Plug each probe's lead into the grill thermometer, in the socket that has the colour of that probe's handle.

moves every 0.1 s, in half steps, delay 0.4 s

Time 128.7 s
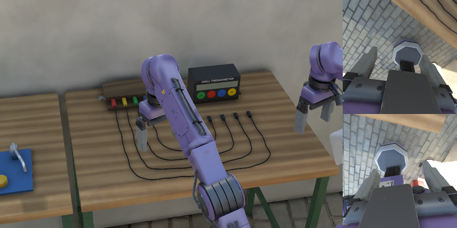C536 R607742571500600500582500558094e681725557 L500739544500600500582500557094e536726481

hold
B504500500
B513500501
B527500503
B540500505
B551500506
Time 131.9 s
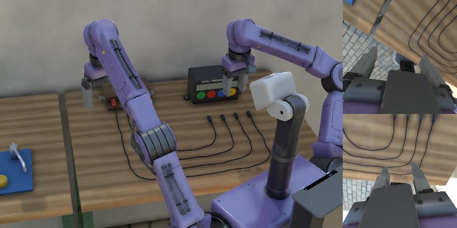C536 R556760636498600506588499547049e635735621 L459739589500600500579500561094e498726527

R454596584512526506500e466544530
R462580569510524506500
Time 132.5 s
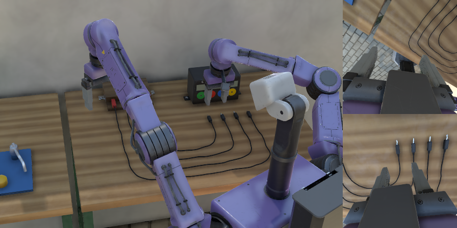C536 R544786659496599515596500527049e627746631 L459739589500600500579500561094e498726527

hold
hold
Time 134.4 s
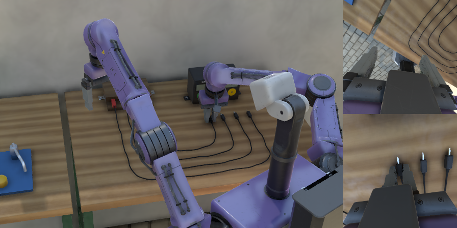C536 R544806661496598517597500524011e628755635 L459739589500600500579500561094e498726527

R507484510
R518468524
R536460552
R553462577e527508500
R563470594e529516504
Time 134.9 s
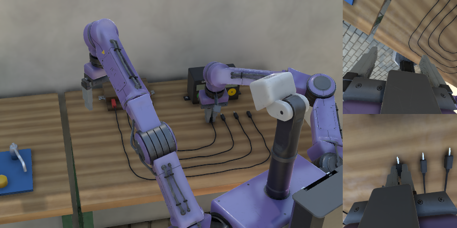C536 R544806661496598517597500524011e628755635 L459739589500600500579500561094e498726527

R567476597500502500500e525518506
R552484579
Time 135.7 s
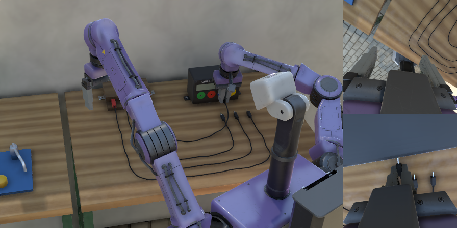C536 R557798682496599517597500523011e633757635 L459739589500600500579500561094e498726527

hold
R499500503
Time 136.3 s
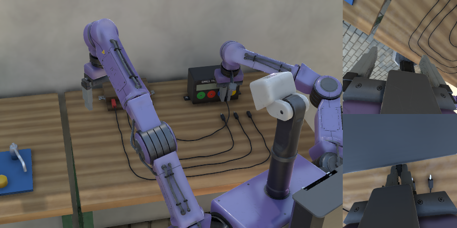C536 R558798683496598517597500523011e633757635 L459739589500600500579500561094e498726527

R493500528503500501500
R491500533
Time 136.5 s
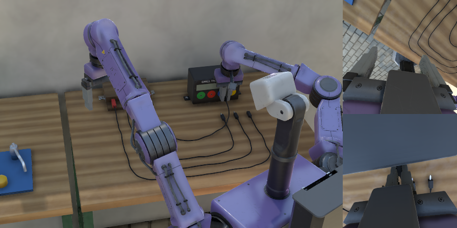C536 R557798683496598517597500523011e633757635 L459739589500600500579500561094e498726527

R491500536504500500500
R493500532
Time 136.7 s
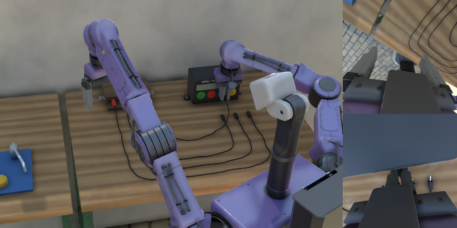C536 R557798685496599517597500523011e632757635 L459739589500600500579500561094e498726527

R494502525505500502500
R498500519
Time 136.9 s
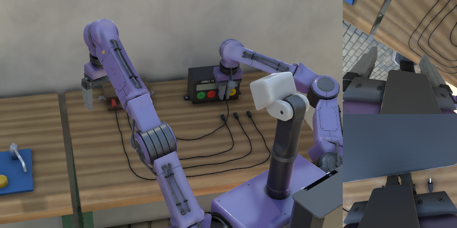C536 R557798687496599517597500523011e630757635 L460739589500600500579500561094e498726527

R498500505504500503500 L495504509
R501500497503500501500
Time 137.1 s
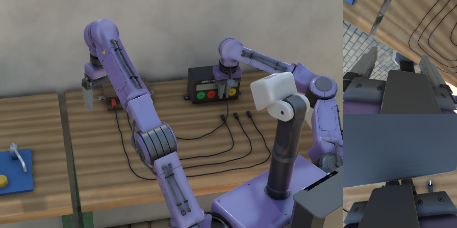C536 R557798687497599516597500524011e628757636 L460739588500600500579500561094e498726527

hold
R501500497 L499502503
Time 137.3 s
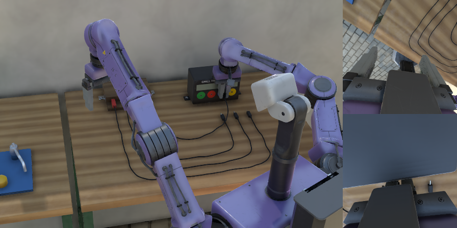C536 R557798687496599516597500524011e628757636 L460739588500600501579500561094e498726527

hold
hold
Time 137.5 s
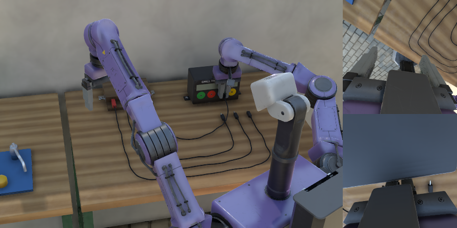C536 R557798687496599516597500524011e629757635 L459739589500600500579500561094e498726527

hold
hold
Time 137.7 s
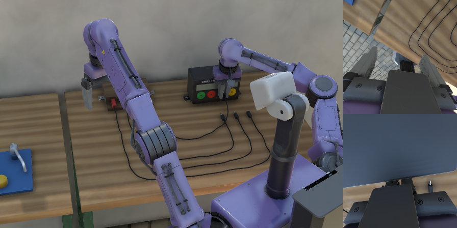C536 R557798687496598517597500524011e630756635 L459739589500600500579500561094e498726527

R498500501500500500511
hold
hold
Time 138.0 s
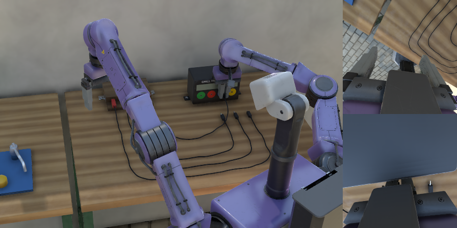C536 R557798687496598517597500524011e630756635 L459739589500600500579500561094e498726527

hold
R502498499
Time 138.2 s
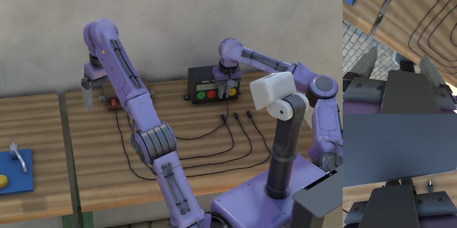C536 R556798687496598517597500524022e630756635 L459739589500600500579500561094e498726527

R501484493
R499472485e503494496
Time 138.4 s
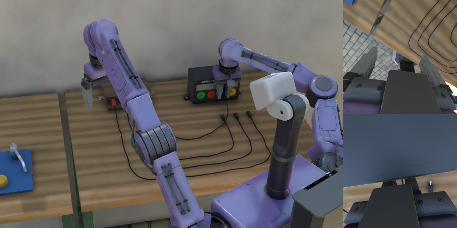C536 R556798687496598517597500524022e630756635 L459739589500600500579500561094e498726527

R490466456e505486493
R480470425e509482491
R473476407e513478489
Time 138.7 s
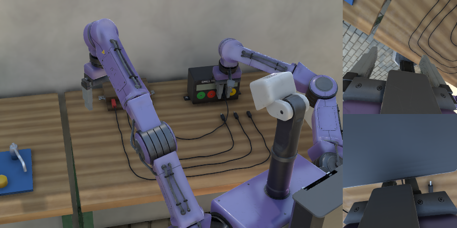C536 R557797687496598517597500524022e630756635 L459739589500600500579500561094e498726527

R472484405
R480490432
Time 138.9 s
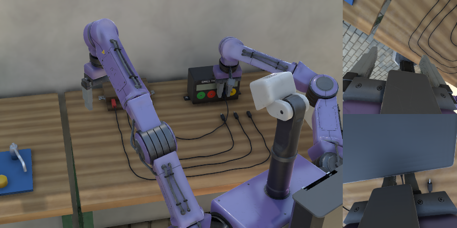C536 R556794685496598517597500524022e630755635 L459739589500600500579500561094e498726527

hold
R496500487 L500500500
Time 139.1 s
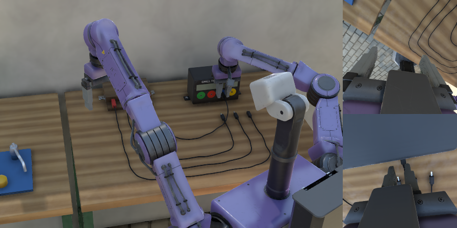C536 R553792676496598518597500524022e631754634 L459739589500600500579500561094e498726528

hold
hold
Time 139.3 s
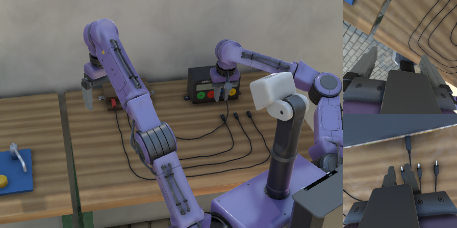C536 R552791671496598518597500524022e632752633 L459739589500600500579500561094e498726527

hold
R500530500
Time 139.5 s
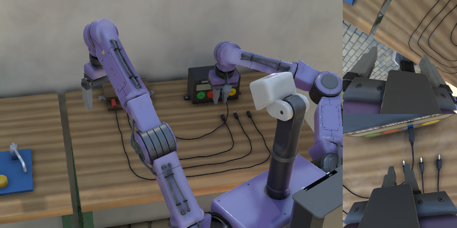C536 R552791670496598518597500523022e632751633 L459739589500600500579500561094e498726527

R501558502
R501572502
R501562502
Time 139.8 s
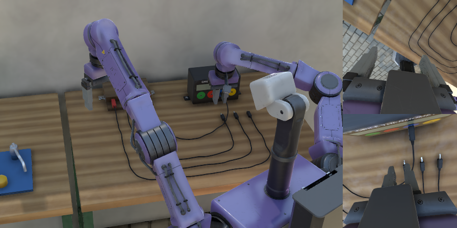C536 R551791669496598517597500524022e632751633 L459739589500600500579500561094e498726527

R503540501e508522507
R506522499
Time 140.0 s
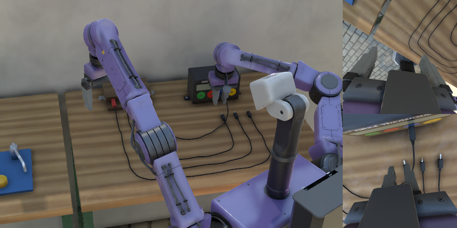C536 R551796669496598517597500523022e632753634 L459739589500600500579500561094e498726527

R513508496
R520504490
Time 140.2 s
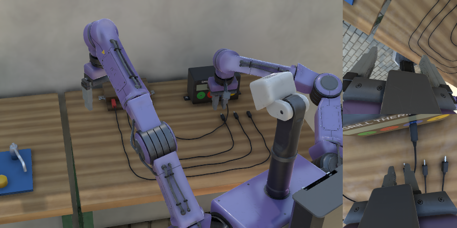C536 R551801670496598517597500523022e633754634 L459739589500600500579500561094e498726527

R520508477
R518514469
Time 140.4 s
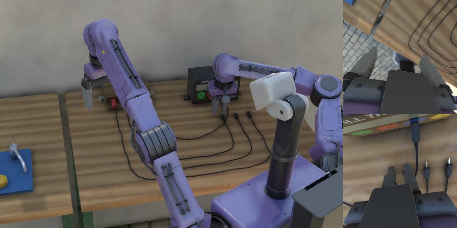C536 R552803670496598517597500524022e634756635 L459739589500600500579500561094e498726527

R511518468
R507514477
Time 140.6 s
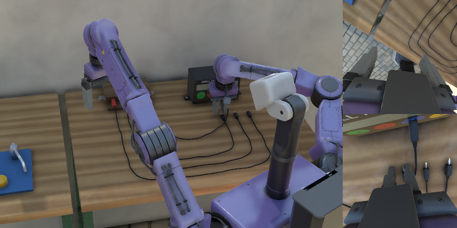C536 R553803669496598517597500524022e635757635 L459739589500600500579500561094e498726527

R503508488
R501504493
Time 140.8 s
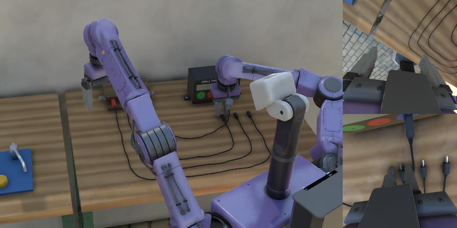C536 R555804667496598518597500524022e637757634 L459739589500600500579500561094e498726527

hold
R502500499498500501478
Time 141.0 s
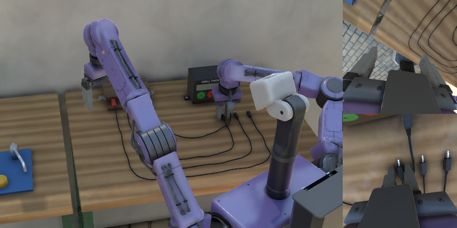C536 R555806665496598518597500524022e639757634 L459739589500600500579500561094e498726527

hold
hold
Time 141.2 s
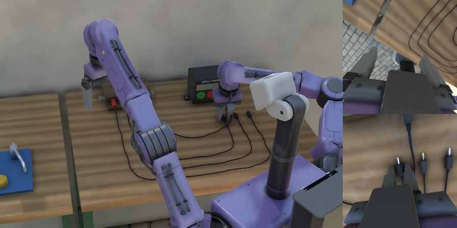C536 R556806664496598518597500524022e639757634 L459739589500600500579500561094e498726527

hold
hold
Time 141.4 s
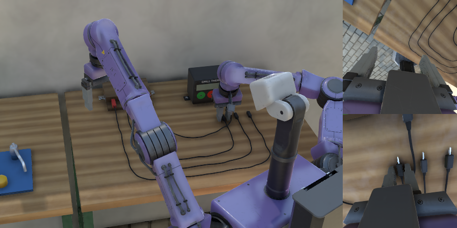C536 R556806664496598517597500524011e639757634 L459739589500600500579500561094e498726527

hold
R490482507
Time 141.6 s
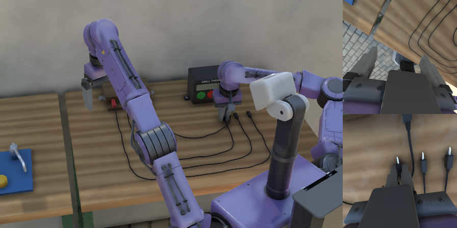C536 R556806664496598517597500524011e639757634 L459739589500600500579500561094e498726527

R478468515
R456460532e448486503
R436464546e422488504
R421470558e402492505
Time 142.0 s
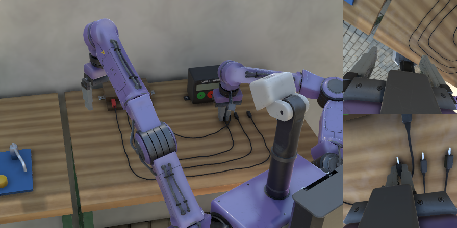C536 R556806664496599517597500524011e639757634 L459739589500600500579500561094e498726527

R419476561e396498501
R434484552
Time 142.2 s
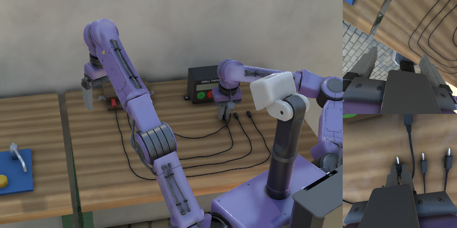C536 R554803665496599517597500524011e636755634 L459739589500600500579500561094e498726527

R457492536
R478496519503500501500
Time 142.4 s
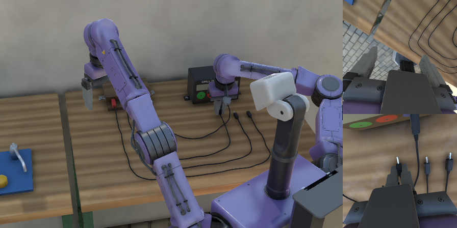C536 R549800669496599516597500523011e628755635 L459739589500600500579500561094e498726527

hold
hold
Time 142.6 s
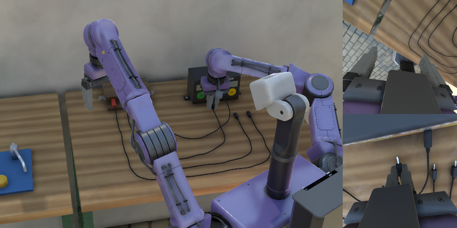C536 R541798675496599516597500523011e620755635 L459739589500600500579500561094e498726527

hold
R498500505
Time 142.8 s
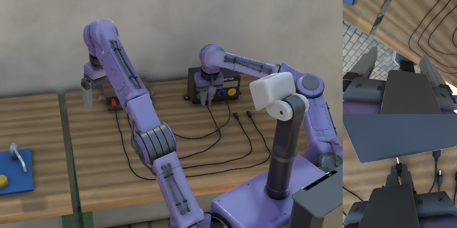C536 R539798677496599516597500524011e617755634 L459739589500600500579500561094e498726527

R498500510
R496500515
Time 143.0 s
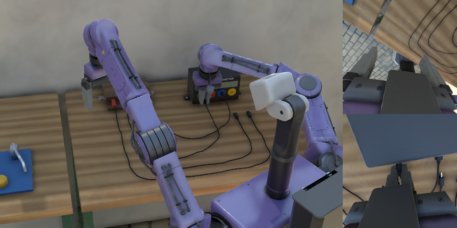C536 R538798678496598517597500523011e616755634 L459739589500600500579500561094e498726527

R497500517
R494500525
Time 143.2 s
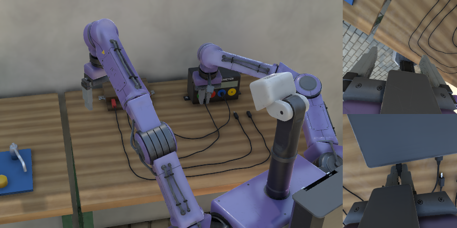C536 R538798678496598517597500523011e616755634 L459739589500600500579500561094e498726527

R492500530503500501500
R491500536
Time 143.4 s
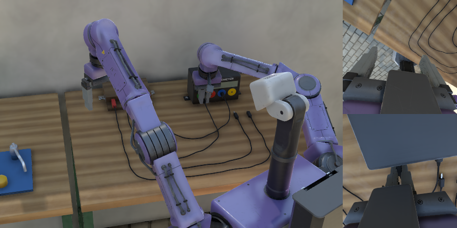C536 R538798679496598517597500524011e615755634 L459739589500600500579500561094e498726527

R491502537505500502500
R492502535
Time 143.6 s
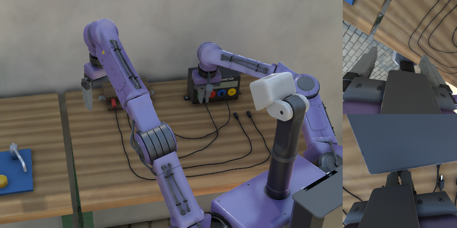C536 R538798680496599517597500523011e614755634 L459739589500600500579500561094e498726527

R495502527
R498500514505500502500
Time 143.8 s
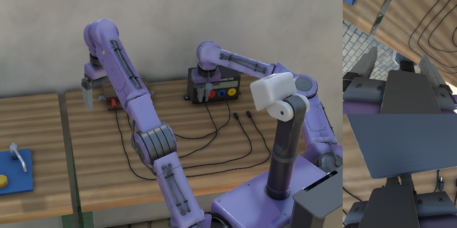C536 R537798682496599516597500523011e612756634 L460739588500600500579500561094e498726527

R500500500503500501500
R499500498
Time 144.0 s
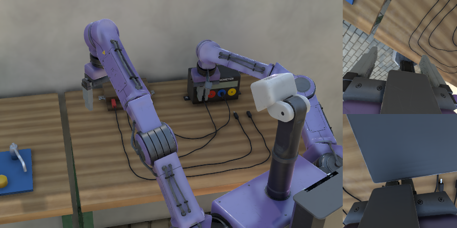C536 R537798683496599516597500524011e611756634 L460739588500600501579500561094e498726527

R501500497
hold
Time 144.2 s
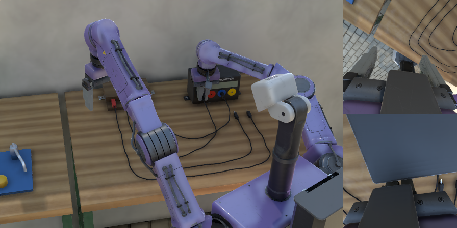C536 R537798683496599516597500524011e611756634 L460739588500600501579500561094e498726527

hold
hold
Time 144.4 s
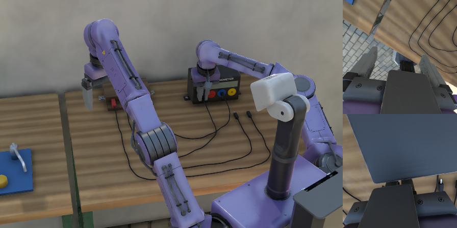C536 R537798683497599516597500524011e612755634 L459739589500600500579500561094e498726527

R500500500
R498500501500500500511
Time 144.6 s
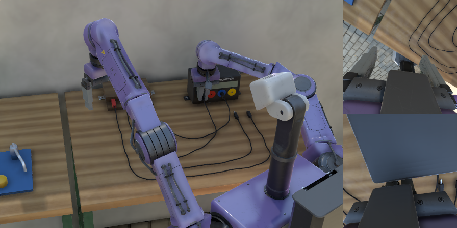C536 R537798683496598517597500524011e612755634 L459739589500600500579500561094e498726528

hold
hold
hold
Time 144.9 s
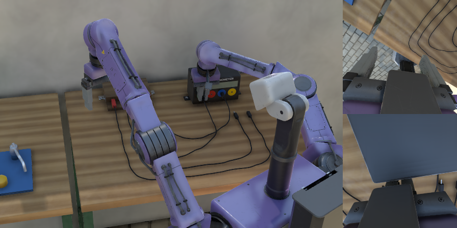C536 R537798683496598517597500524011e612755634 L459739589500600500579500561094e498726527

R502498499
R505484493
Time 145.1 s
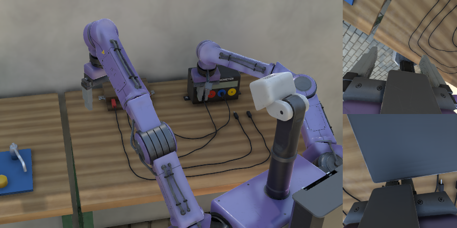C536 R537798683496598517597500524022e612755634 L459739589500600500579500561094e498726527

R515468486e520490499
R550464469e563484501
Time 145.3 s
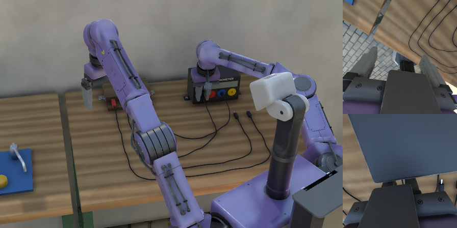C536 R537798683496598517597500524022e612755634 L459739589500600500579500561094e498726527

R587470456e607488502
R620480445e641496498
R631488439
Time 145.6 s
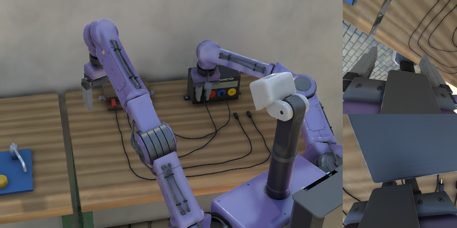C536 R537797682496598517597500524022e613754634 L459739589500600500579500561094e498726527

R629492440
R615494444497498499500
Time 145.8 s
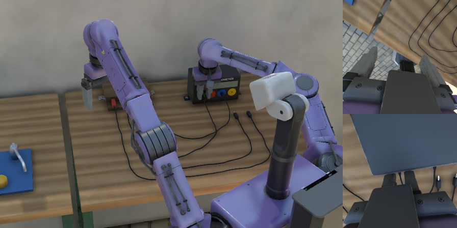C536 R543793679496598517597500524022e620753634 L459739589500600500579500561094e498726527

R581496461
hold
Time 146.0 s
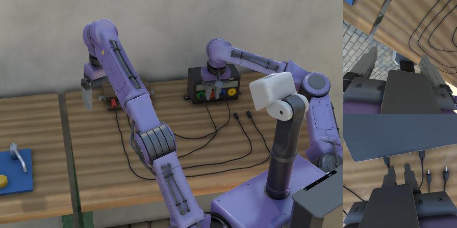C536 R551792676496598518597500524022e632753634 L459739589500600500579500561094e498726527

R516500492499500498500
R504502498
